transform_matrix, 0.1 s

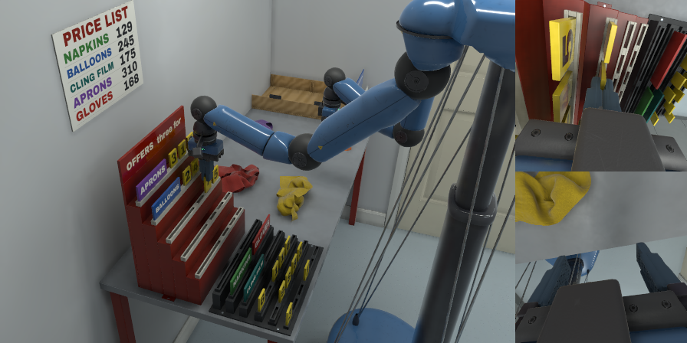R 371 -342 212, 0 0 -100, 0 -100 0, 94. L 640 143 264, 0 0 -100, -100 0 0, 5. Base. Camera 66 1286 1097, 28 -79 -54, -94 -34 1
right matrix: 1.000 -0.001 0.001 0.371 -0.001 -1.000 0.001 -0.342 0.001 -0.001 -1.000 0.212; gripper: 0.094
left matrix: 0.003 -1.000 0.004 0.640 -1.000 -0.003 0.002 0.143 -0.002 -0.004 -1.000 0.264; gripper: 0.005
base: 0.000 0.000 0.000

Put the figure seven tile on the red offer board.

left matrix: 0.003 -1.000 0.005 0.640 -1.000 -0.003 0.003 0.142 -0.003 -0.005 -1.000 0.259; gripper: 0.000
